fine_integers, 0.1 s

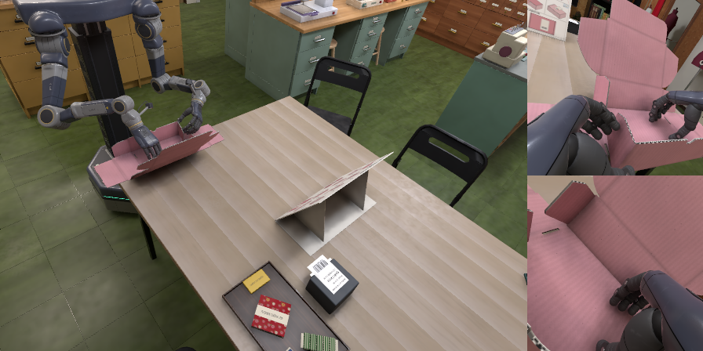R 548 -66 18, 1 0 -100, 97 23 1, 48, tips 15 16 125, 21 78 126, 4 79 126, -12 80 121, -28 82 109. L 487 116 55, 1 -87 -49, -100 3 -8, 50, tips 15 -14 124, 21 -78 125, 4 -80 125, -12 -80 121, -28 -81 109. Base. Camera 1569 -466 992, -47 52 -71, 66 74 11
54797,-6576,1766,19511,24579,97,4781,1519,1581,12455,2113,7832,12587,427,7890,12562,-1238,7993,12111,-2759,8164,10923,48662,11624,5451,15240,-16511,9853,4996,1548,-1416,12445,2052,-7805,12483,427,-8019,12509,-1240,-7978,12127,-2763,-8138,10914,0,0,0

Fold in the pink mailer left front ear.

54620,-6622,522,19554,24581,-56,4721,1519,1737,12493,2117,8056,12616,327,7890,12562,-1241,7992,12115,-2758,8168,10921,48786,10134,5449,15053,-16075,9895,3145,1648,-3116,12145,2053,-6805,12383,427,-7619,12409,-1241,-7637,12125,-2767,-7804,10915,13,6,0
